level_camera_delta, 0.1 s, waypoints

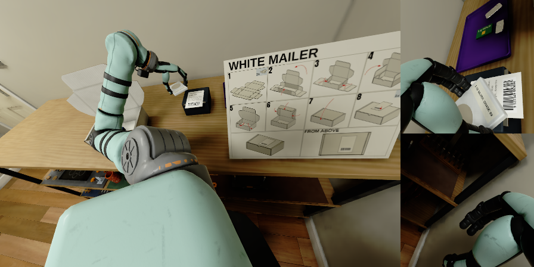R 304 469 -186, -5 100 -2, 39 3 92, 37, tips 13 14 105, 18 64 106, 4 64 105. L -146 266 469, 1 100 1, -83 2 -56, 52, tips 12 -7 104, 17 -72 105, 3 -73 106. Base. Head 69 46. Camera 1276, -16 76 63, 98 21 0

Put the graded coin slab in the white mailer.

R500500500500500500501t500500500i501501499m500500500 L379521481498443501486t503472495i500519498m500511498 B500500500 E497500
